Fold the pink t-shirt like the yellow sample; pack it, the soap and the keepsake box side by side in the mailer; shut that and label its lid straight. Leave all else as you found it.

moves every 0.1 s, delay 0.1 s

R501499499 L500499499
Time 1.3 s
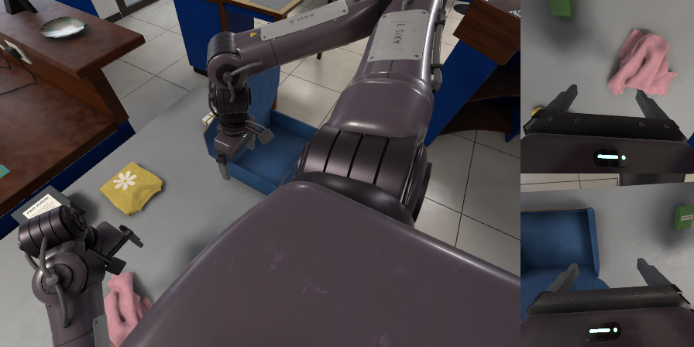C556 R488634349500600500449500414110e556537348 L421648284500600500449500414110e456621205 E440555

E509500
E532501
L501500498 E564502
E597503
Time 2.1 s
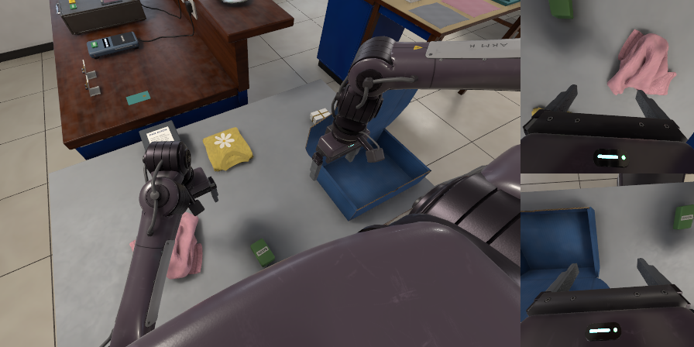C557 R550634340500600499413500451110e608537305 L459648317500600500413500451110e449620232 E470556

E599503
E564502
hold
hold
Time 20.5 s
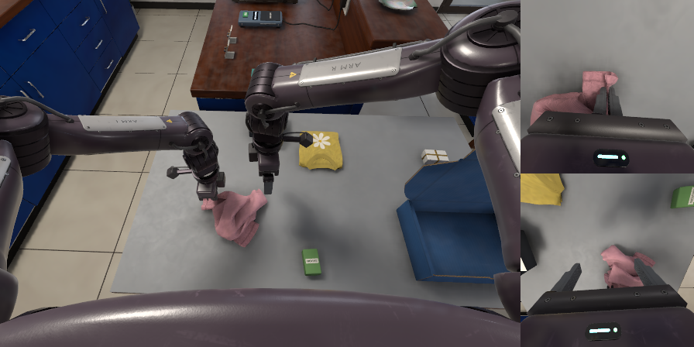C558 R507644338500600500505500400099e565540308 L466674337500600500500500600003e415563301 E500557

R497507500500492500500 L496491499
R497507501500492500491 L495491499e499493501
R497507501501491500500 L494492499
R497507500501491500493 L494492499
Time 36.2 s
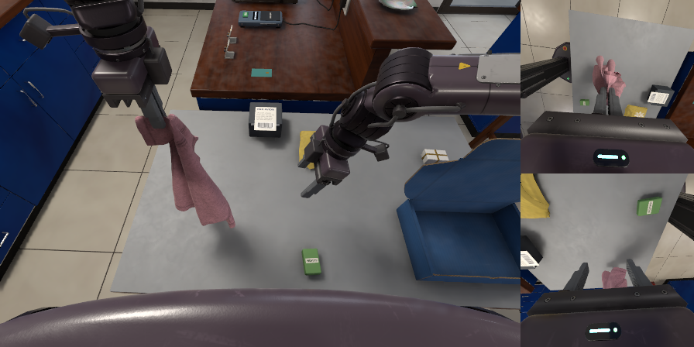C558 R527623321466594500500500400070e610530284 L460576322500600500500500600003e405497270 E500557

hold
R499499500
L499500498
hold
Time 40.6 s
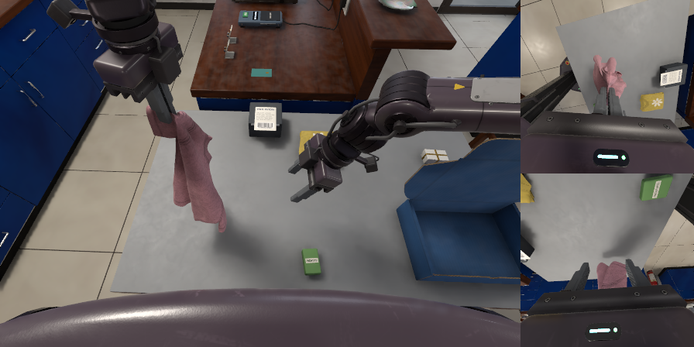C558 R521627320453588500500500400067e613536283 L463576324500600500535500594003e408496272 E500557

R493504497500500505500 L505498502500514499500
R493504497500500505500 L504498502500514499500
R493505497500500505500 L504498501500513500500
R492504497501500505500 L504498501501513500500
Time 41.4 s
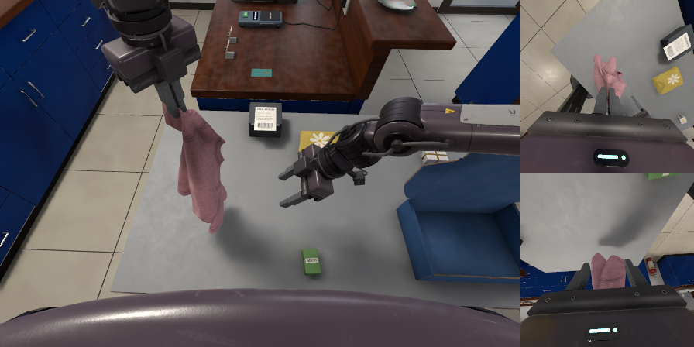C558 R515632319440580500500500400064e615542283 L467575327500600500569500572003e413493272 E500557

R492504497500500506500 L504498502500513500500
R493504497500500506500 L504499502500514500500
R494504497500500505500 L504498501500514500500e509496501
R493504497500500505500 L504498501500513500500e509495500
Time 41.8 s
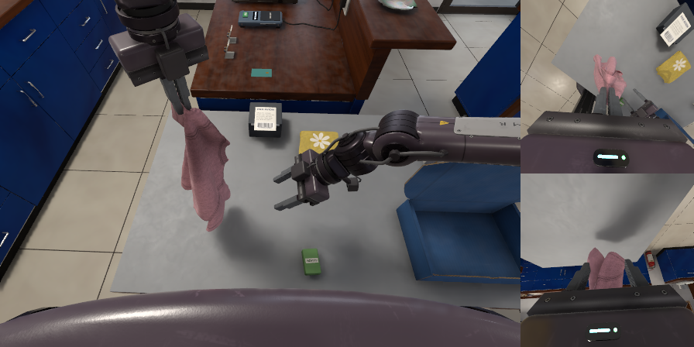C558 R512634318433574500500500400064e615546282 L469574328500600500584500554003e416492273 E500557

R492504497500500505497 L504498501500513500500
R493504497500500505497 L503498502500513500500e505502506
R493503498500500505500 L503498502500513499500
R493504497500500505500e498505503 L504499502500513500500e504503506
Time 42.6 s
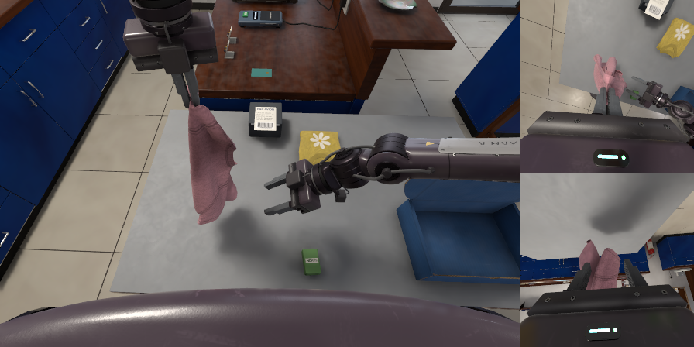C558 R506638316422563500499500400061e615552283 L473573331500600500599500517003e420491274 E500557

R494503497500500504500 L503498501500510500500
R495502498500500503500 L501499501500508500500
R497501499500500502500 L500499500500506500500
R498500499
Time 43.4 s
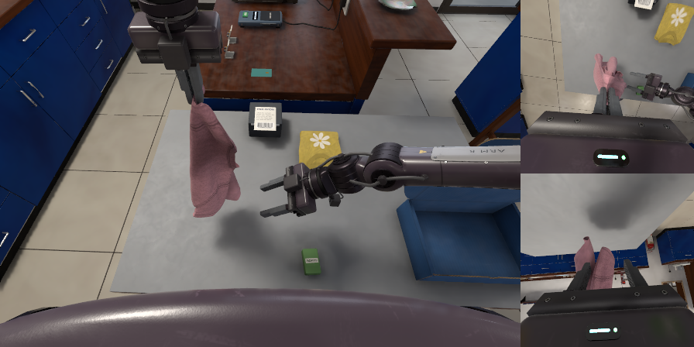C558 R503639316419558500500500400061e614555283 L474573332500600500600500502003e423490275 E500557

hold
hold
hold
hold
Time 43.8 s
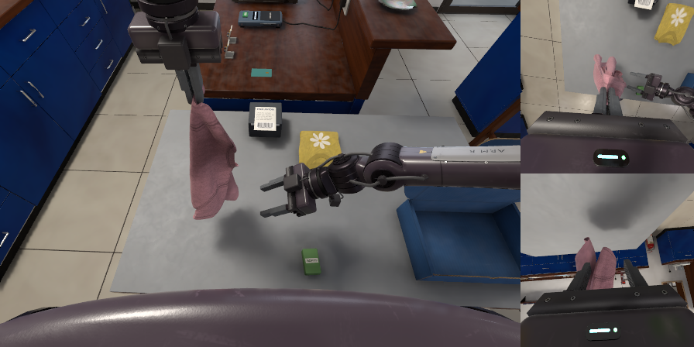C558 R503639316419558500500499400061e614555283 L474573332500600500600500502003e423490275 E500557

hold
hold
hold
hold
hold
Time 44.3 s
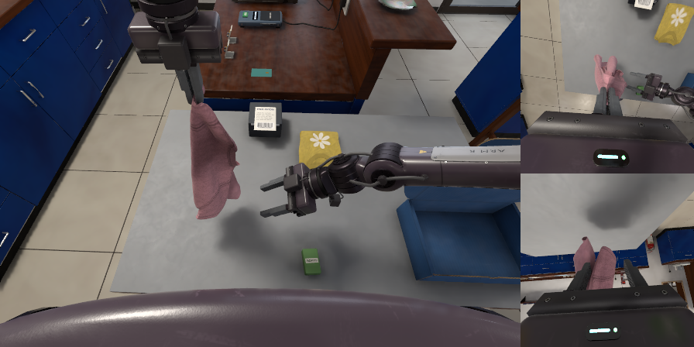C558 R503639316419558500500499400061e614555283 L474573332500600500600500502003e423490275 E500557

hold
hold
hold
hold
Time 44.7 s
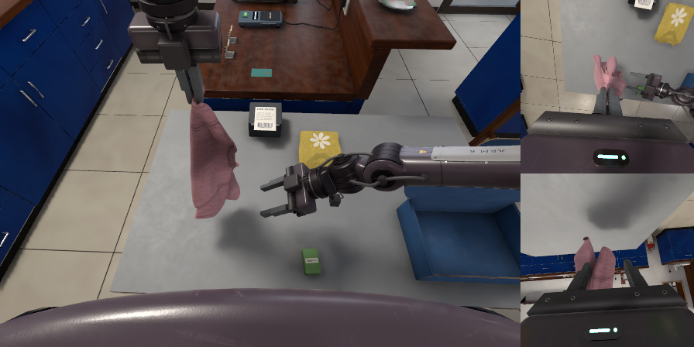C558 R503639316419558500500499400061e614555283 L474573332500600500600500502003e423490275 E500557

hold
hold
hold
hold
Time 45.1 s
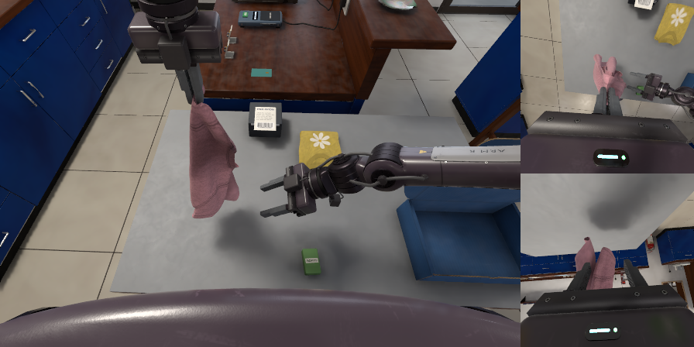C558 R503639316419558500500499400061e614555283 L474573332500600500600500502003e423490275 E500557

hold
hold
hold
hold
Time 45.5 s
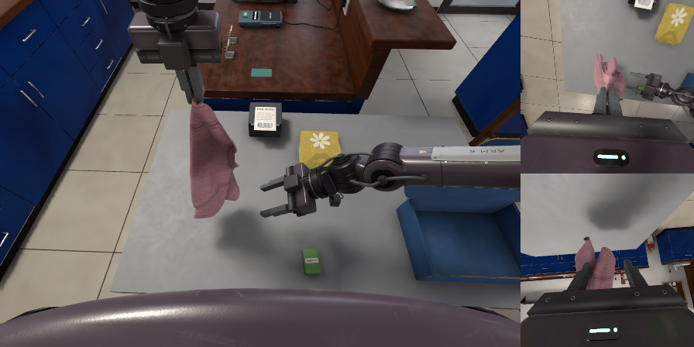C558 R503639316419558500500499400061e614555283 L474573332500600500600500502003e423490275 E500557

hold
hold
hold
hold
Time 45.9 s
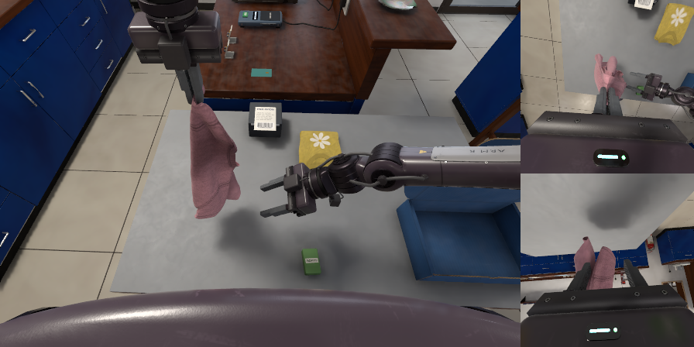C558 R503639316419558500500499400061e614555283 L474573332500600500600500502003e423490275 E500557

hold
hold
hold
hold
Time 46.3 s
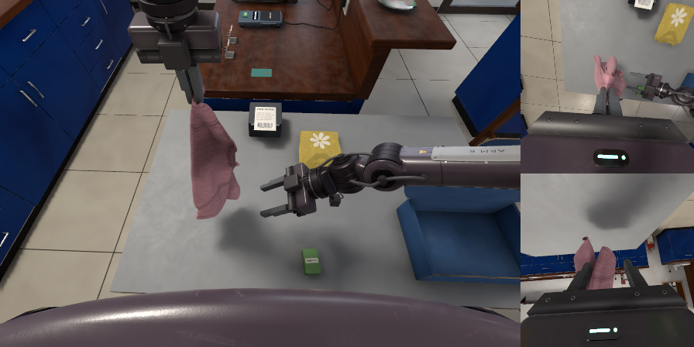C558 R503639316419558500500499400061e614555283 L474573332500600500600500502003e423490275 E500557

hold
hold
R497500500501498500500
R495501501500497501497
R493502503500495501500
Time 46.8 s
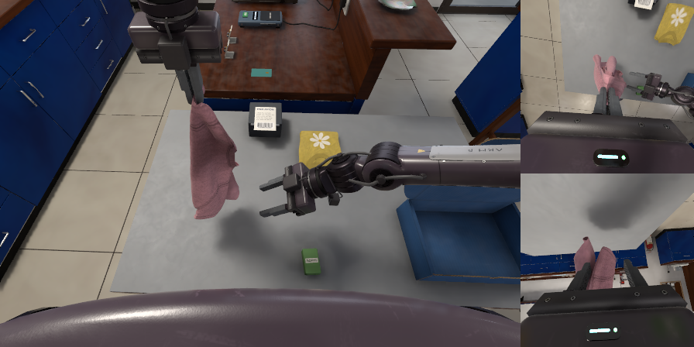C558 R502640316419558499502500400061e614555284 L474573332500600500600500502003e423490275 E500557

R491502504500493501500
R488502505499491501500
R487503506499490502493
R487503507500489502500
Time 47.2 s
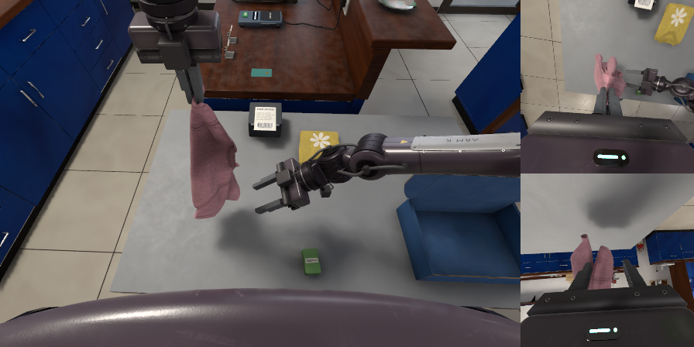C558 R498641318418556488513499401053e609556289 L474573332500600500600500502003e423490275 E500557

R487503506500489502500
R487503506500490502500
R487504506500490501495
R487503506500489501500
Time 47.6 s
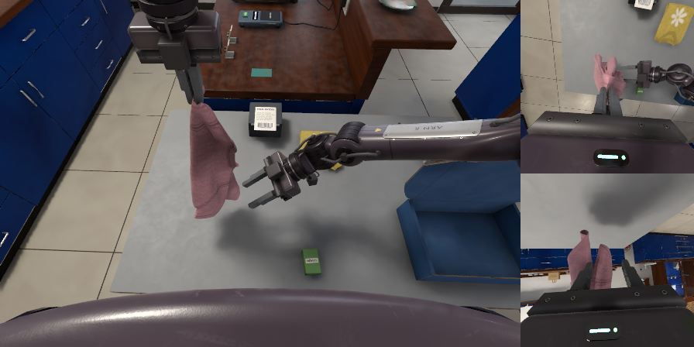C558 R493643322419554475529499404048e599558296 L474573332500600500600500502003e423490274 E500557

R488503506499489502500
R488504506499490502500
R488504506500490501496
R489503506500491501500
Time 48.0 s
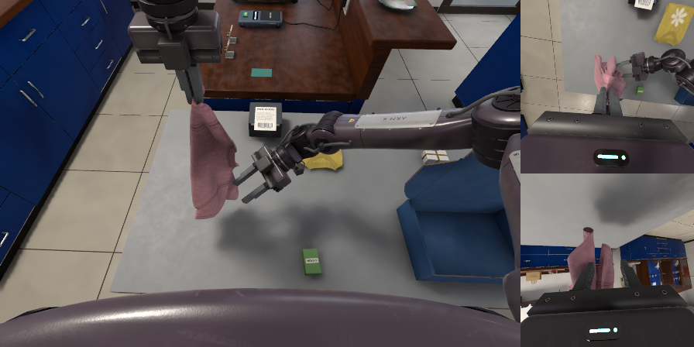C558 R488645325423551461545499411044e588560302 L474573332500600500600500502003e423490274 E500557

R491502505500492501500
R493502503500494501500
R496500501500496501500
R498500500
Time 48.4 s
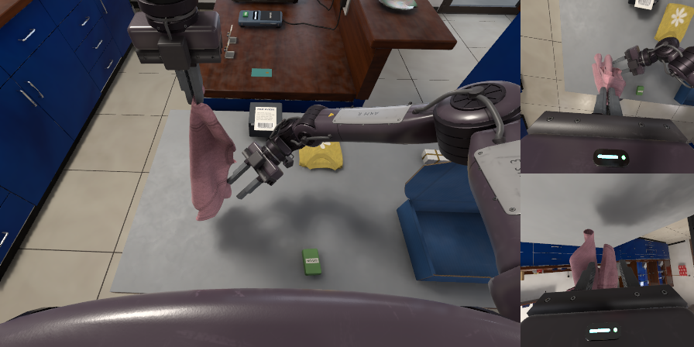C558 R484646327427550453554500416044e577561305 L474573332500600500600500502003e423490274 E500557

hold
hold
hold
hold
hold
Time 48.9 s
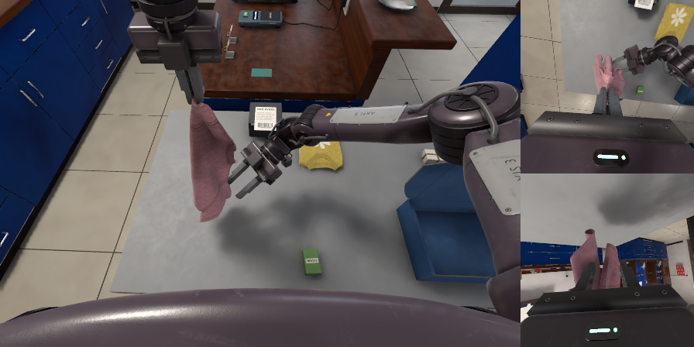C558 R484646327428550452555500417044e575562306 L474573332500600500600500502003e423490274 E500557

hold
hold
hold
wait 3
R498501496
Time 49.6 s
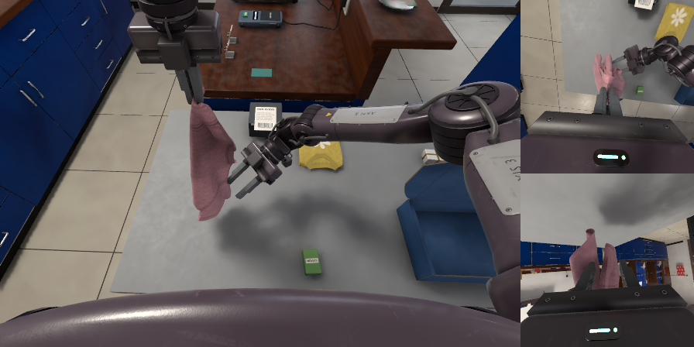C558 R484646327428550452555500417044e575562306 L474573332500600500600500502003e423490274 E500557

R494503494
R490506492
R487508491
R486509489
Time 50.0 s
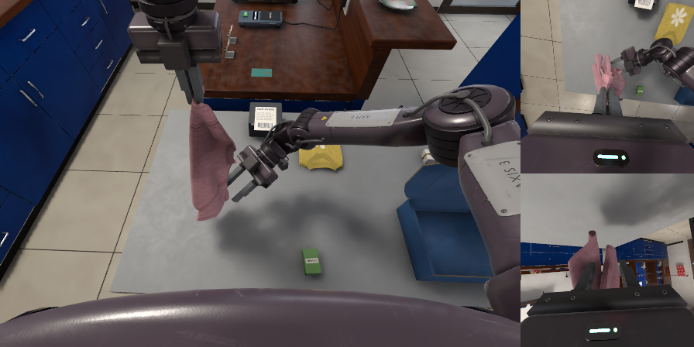C558 R480648325428550452555500417044e574563306 L474573332500600500600500502003e423490274 E500557

R487509490
R490507491
R493505493
hold
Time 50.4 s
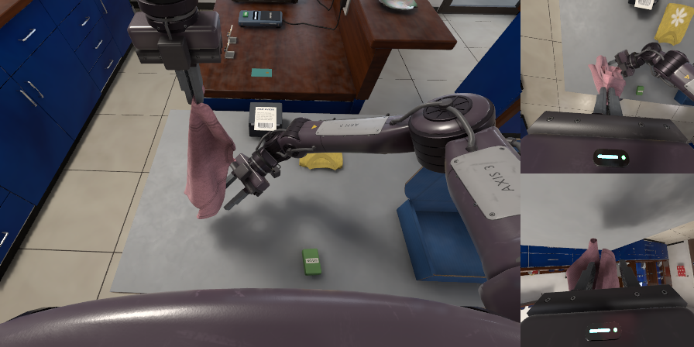C558 R475652321428550452555500417044e571567306 L474573332500600500600500502003e423490274 E500557

hold
hold
hold
hold
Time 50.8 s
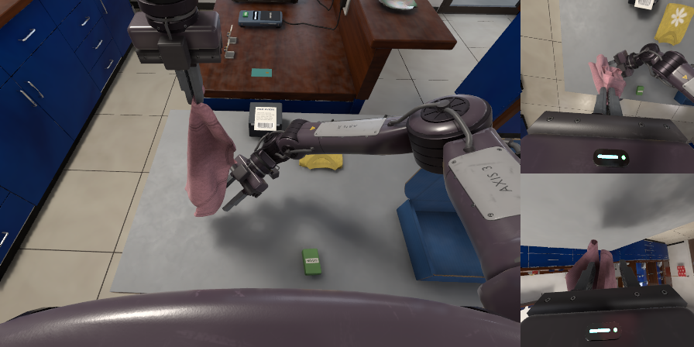C558 R474652321428550452555500417044e570567306 L474573332500600500600500502003e423490274 E500557

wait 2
R500499499500500500460
R500499499500500500460
R500500498500500500460
hold
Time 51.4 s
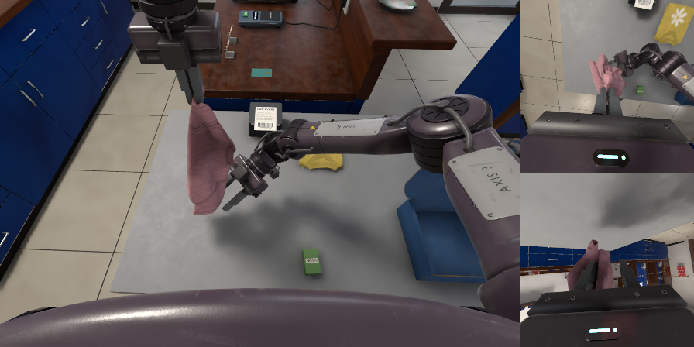C558 R474652321428550452555500417044e570567306 L474573332500600500600500502003e423490274 E500557

hold
R500499499500500500465
hold
R501499499
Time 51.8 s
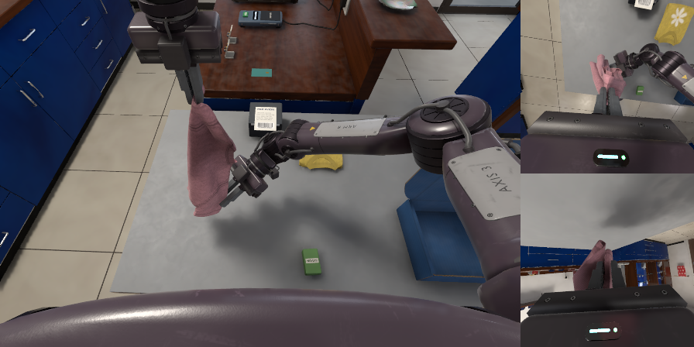C558 R474652321428550452555500417006e570567306 L474573332500600500600500502003e423490274 E500557

R501499499
hold
hold
hold
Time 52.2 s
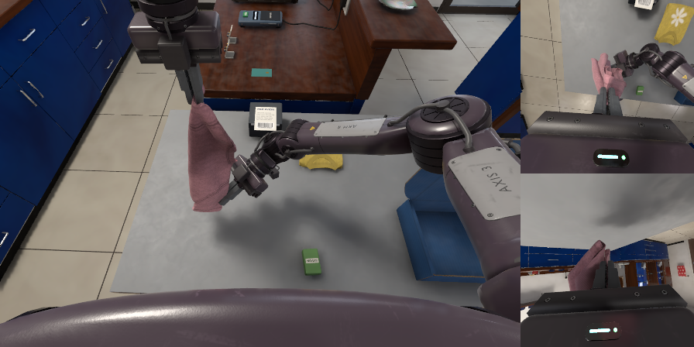C558 R474652321428550452555500417003e570567306 L474573332500600500600500502003e423490274 E500557

hold
hold
hold
hold
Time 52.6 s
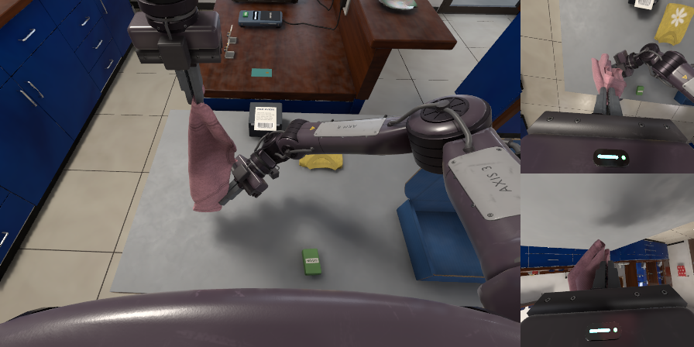C558 R474652321428550452555500417003e570567306 L474573332500600500600500502003e423490274 E500557

hold
hold
hold
hold
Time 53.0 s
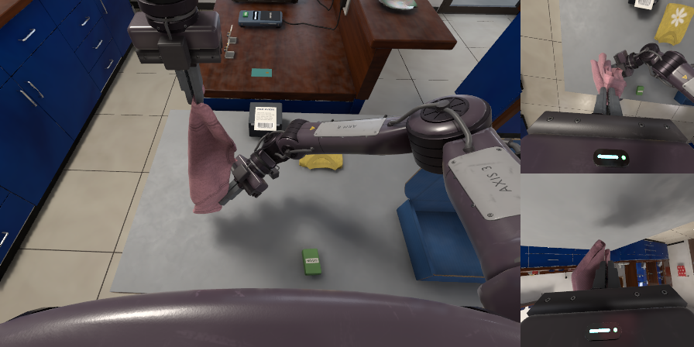C558 R474652321428550452555500417003e570567306 L474573332500600500600500502003e423490274 E500557

hold
hold
hold
hold
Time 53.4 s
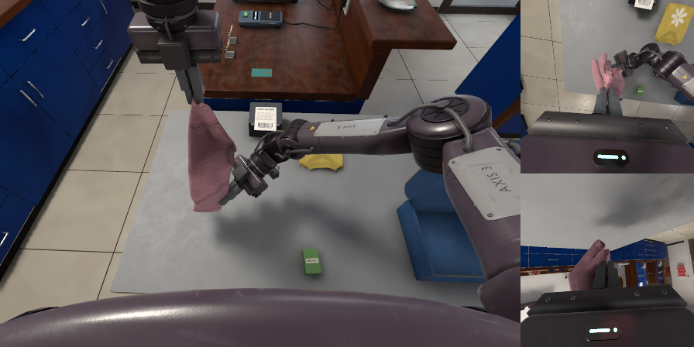C558 R474652321428550452555500417003e570567306 L474573332500600500600500502003e423490274 E500557

hold
hold
hold
hold
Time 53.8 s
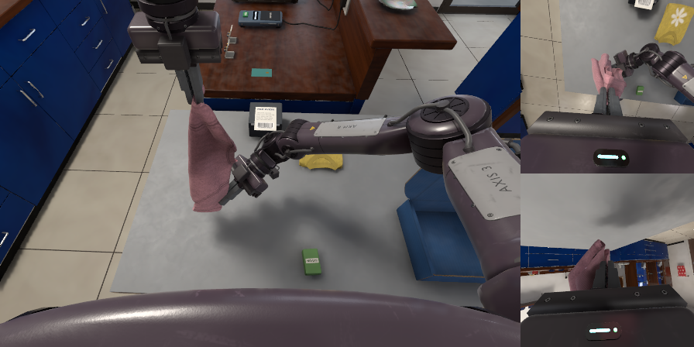C558 R474652321428550452555500417003e570567306 L474573332500600500600500502003e423490274 E500557

hold
hold
hold
hold
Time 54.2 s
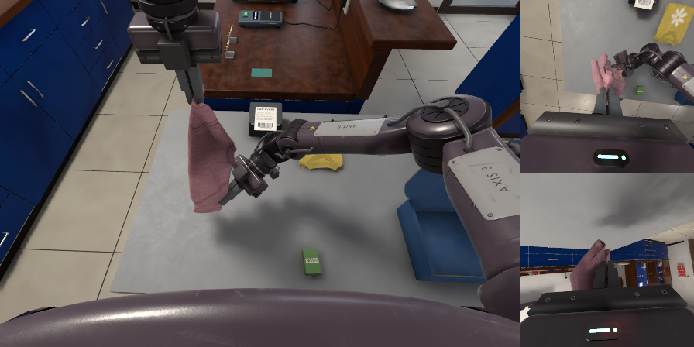C558 R474652321428550452555500417003e570567306 L474573332500600500600500502003e423490274 E500557

hold
hold
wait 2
R503498498501500499500 L500500498500499499500
R507497497501501498500 L498500497500497499500
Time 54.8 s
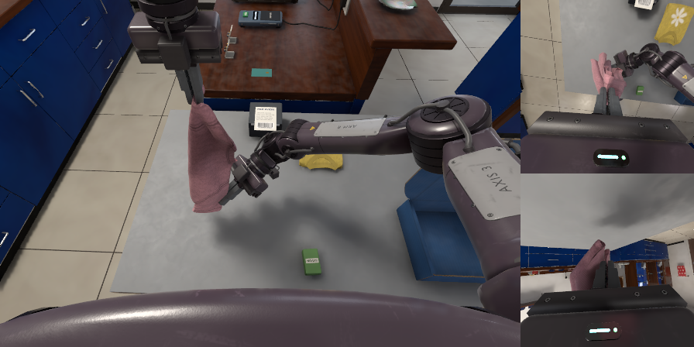C558 R474652321428550452555500417003e570567306 L474573332500600500600500502003e423490274 E500557

R511496497501502497500e508489501 L496501495499494499500
R515496496501502495500 L496501494499492499500
R518494495502503494500 L495502494499490499500
R520494495502503494500 L493502494498489499500
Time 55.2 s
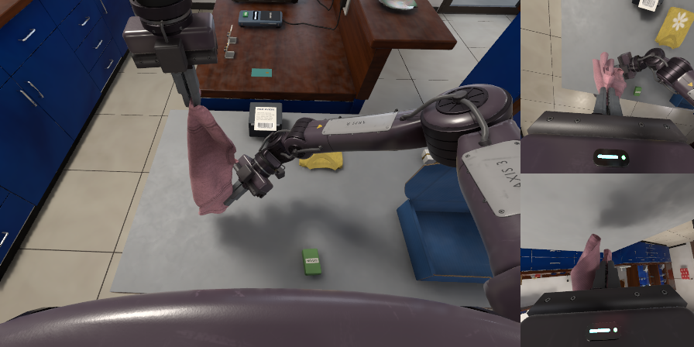C558 R478651320429553454553499415003e574562306 L473573331501600499600499508003e420491274 E500557

R520494495502503494500 L493502493498489498500
R520494495502503493500 L494502493498488498500
R519494495502503493500 L493502494498488498500
R519494495502503493500 L493502494498489498500
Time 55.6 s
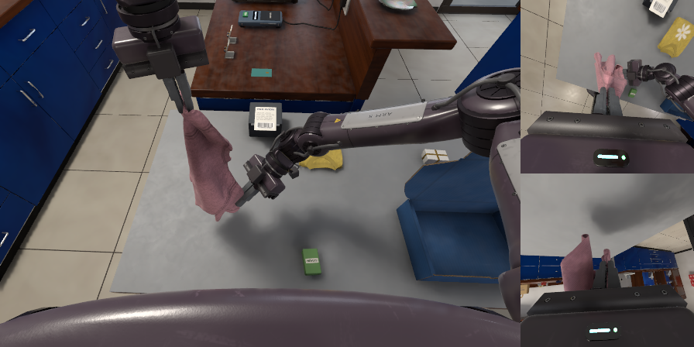C558 R487649319433562460548496412003e583555305 L470574328505600496596497527003e415494274 E500557

R519494495502504493500 L493502493499489499500
R519493495502504494500 L493502493499488499500e491504498
R518492495501503494500 L494502494498488498500e491504498
R517491495502503493500e513493493 L494502493498489498500
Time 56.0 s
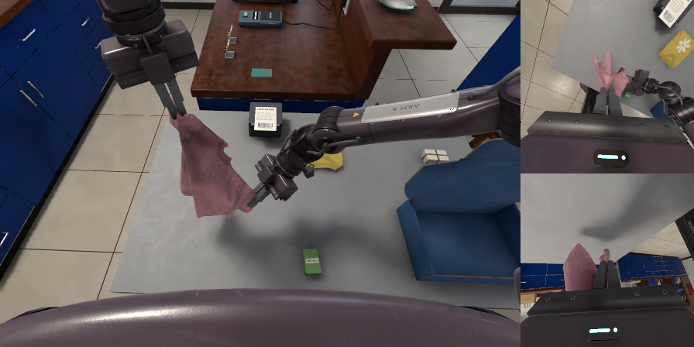C558 R495646317437569465543495410003e590549302 L467576326507600495591495542003e409496273 E500557

R517490495502503493500 L493503494498489498500
R517489496502503493500 L493502494498488498500
R516488496502503493500 L493502493498488498500
R516488496502504493500 L493502493499489499500
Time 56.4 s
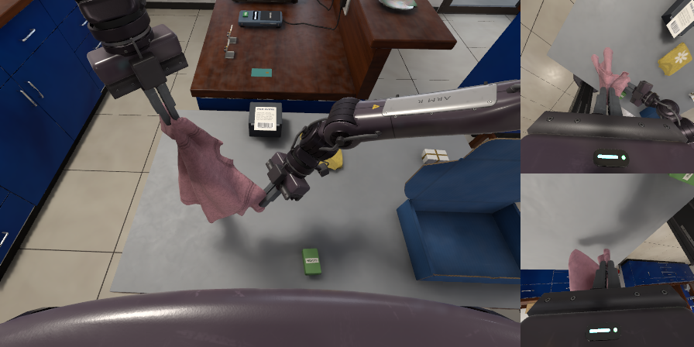C558 R503642315443577471538493408003e596544299 L464577324512599494580494559003e404499271 E500557

R515487496502504494500 L493502494499489499500
R515485496502503494500 L493502494498488498500
R514484496502503493500 L493502493498488498500
R513484496502504493500 L493503493498489498500
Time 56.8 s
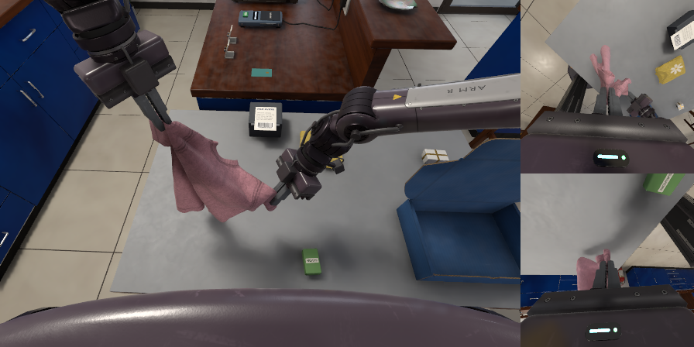C558 R509637314449583476532492406003e601538295 L461578322515599494570494571003e398502269 E500557

R512484496502504493500 L493502494498489498500
R511483497501503493500 L493502494498488499500
R510482497502503493500e500483495 L493502494499488499500e492505494
R510481497502503494500e500482494 L493502494499489498500
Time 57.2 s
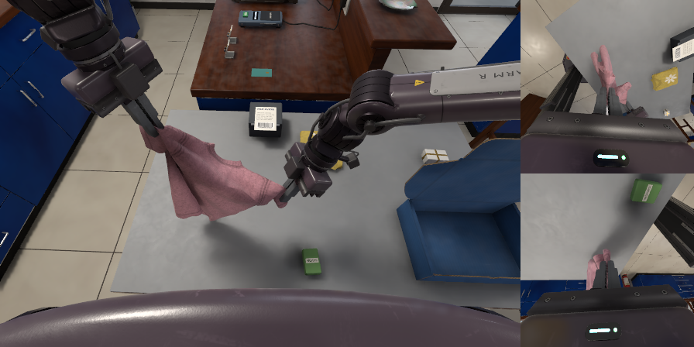C558 R516629313458589481526492404003e603531291 L457579320519598494554495584003e393506267 E500557

R509481496502503494500 L493502493498489498500
R508480496502504493500 L494502493498488498500
R508479497502504493500 L494502494498488499500
R507479497502503493500 L493502494498489499500
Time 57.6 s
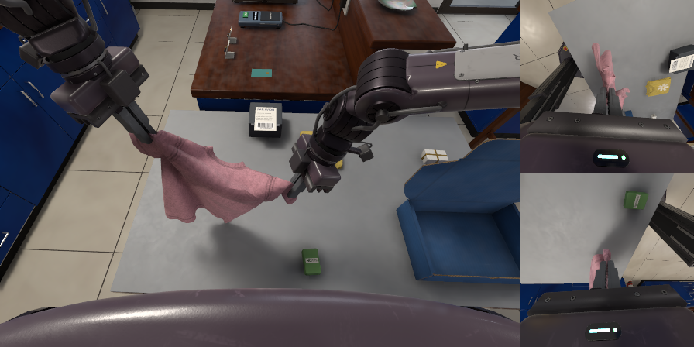C558 R519621312466593487520493402003e604524288 L454581317523597495539495592003e388510263 E500557

R505479497502503493500 L494502494499489498500
R504478497502504493500 L494502493499488498500
R503477497502504493500 L493502493498488498500
R503476497502504493500e490482496 L493502493498489498500
